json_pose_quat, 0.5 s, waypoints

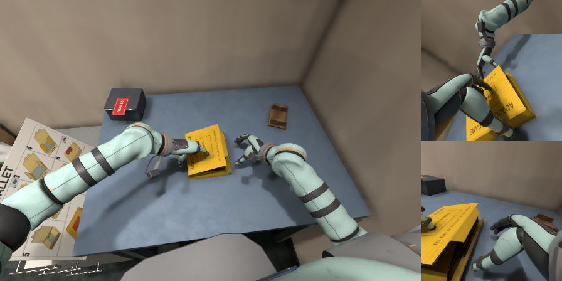R 417 -226 821, 23 53 -82, 93 -37 2, 70, tips 13 -2 105, 17 81 106, 4 80 105. L 419 -81 839, 2 -24 -97, -4 97 -24, 56, tips 13 10 103, 13 -80 106, 5 -37 62. Base. Head -17 50. Camera 113 -23 1390, 54 -19 -82, -29 -96 3
{"right": {"position": [0.417, -0.226, 0.821], "rotation": [0.160, -0.787, -0.539, -0.255], "gripper": 0.070, "thumb": [0.013, -0.002, 0.105], "index": [0.017, 0.081, 0.106], "middle": [0.004, 0.080, 0.105]}, "left": {"position": [0.419, -0.081, 0.839], "rotation": [0.005, -0.022, 0.992, -0.123], "gripper": 0.056, "thumb": [0.013, 0.010, 0.103], "index": [0.013, -0.080, 0.106], "middle": [0.005, -0.037, 0.062]}, "base": [0.000, 0.000, 0.000], "head": [-0.296, 0.875]}

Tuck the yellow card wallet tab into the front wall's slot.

{"right": {"position": [0.416, -0.210, 0.806], "rotation": [0.116, -0.807, -0.507, -0.278]}, "left": {"position": [0.415, -0.085, 0.830], "rotation": [0.003, -0.020, 0.982, -0.187], "gripper": 0.055, "thumb": [0.012, 0.010, 0.103], "index": [0.013, -0.076, 0.106], "middle": [0.005, -0.036, 0.062]}, "head": [-0.294, 0.874]}
